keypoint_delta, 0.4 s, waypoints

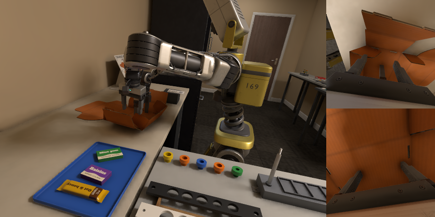R -84 402 977, -1 100 1, 38 0 93, 109. L -115 319 825, 0 99 15, -92 -6 38, 74. Base. Camera 1277, 3 34 94, 100 -9 0

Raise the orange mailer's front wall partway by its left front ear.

R500517500503504501506497510 L491520504468479513455510519 B500500500
